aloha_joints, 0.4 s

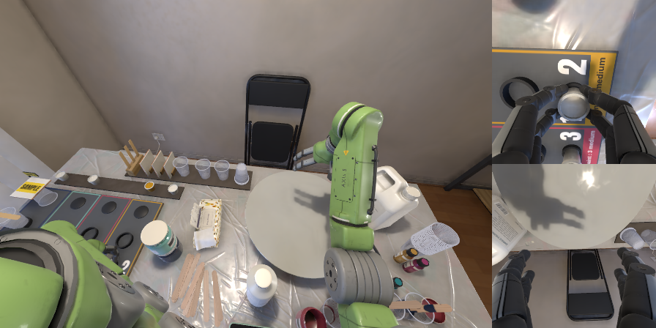R joints -3 -12 90 55 121 147 34, 553 -170 304, 34 2 -94, 0 100 2, 126, tips 18 -74 147, 18 74 147, -18 74 147, -18 -74 147. L joints 69 -31 70 61 44 -125 -25, 210 528 42, 0 0 -100, -100 0 0, 16, tips 19 15 146, 18 -16 146, -18 -17 146, -18 17 146. Torso joints 681. Base. Camera 109 12 785, 65 9 -75, 14 -99 0
[1.199, -0.542, 1.228, 1.061, 0.761, -2.174, -0.436, 0.12, 0.019, 0.015, 0.146, 0.018, -0.016, 0.146, -0.018, -0.017, 0.146, -0.018, 0.017, 0.146, -0.057, -0.215, 1.569, 0.953, 2.107, 2.561, 0.595, 1.00, 0.018, -0.074, 0.147, 0.018, 0.074, 0.147, -0.018, 0.074, 0.147, -0.018, -0.074, 0.147, 0.681, 0.000, 0.000, 0.000]

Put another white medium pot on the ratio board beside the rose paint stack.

[1.200, -0.532, 1.202, 1.059, 0.743, -2.144, -0.454, 0.01, 0.019, 0.010, 0.144, 0.018, -0.008, 0.143, -0.018, -0.008, 0.143, -0.018, 0.008, 0.143, -0.057, -0.215, 1.569, 0.953, 2.107, 2.561, 0.595, 1.00, 0.018, -0.074, 0.147, 0.018, 0.074, 0.147, -0.018, 0.074, 0.147, -0.018, -0.074, 0.147, 0.681, 0.000, 0.000, 0.000]
